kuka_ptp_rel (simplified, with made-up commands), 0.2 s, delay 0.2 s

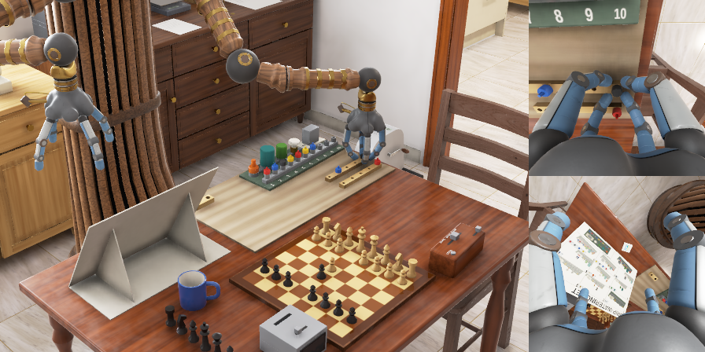R joints 96 78 -90 129 80 -97 -58, 450 -498 1089, 0 0 -100, 0 100 0, 195, tips 0 -110 179, 109 0 179, 0 109 179, -109 0 179. L joints -20 48 82 74 -47 -86 -98, 685 470 783, 0 0 -100, -71 71 0, 31, tips 0 23 179, 26 1 179, 0 -27 179, -24 0 179. Torso joints 446. Base. Camera 2087 -1455 2042, -61 62 -49, 72 70 -1

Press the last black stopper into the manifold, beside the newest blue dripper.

L: PTP_REL {A1 0.03, A2 0.01, A3 -0.02, A4 -0.06, A5 -0.02, A6 0.02, A7 0.03}
L: GRIP(0.0)
L: SET_thumb({thumb_x 0.0, thumb_y 1.1, thumb_z 0.8})
L: SET_index({index_x 1.9, index_y 0.0, index_z 1.1})
L: SET_middle({middle_x 0.6, middle_y -1.9, middle_z 1.8})
L: SET_ring({ring_x -2.7, ring_y -0.7, ring_z 1.7})
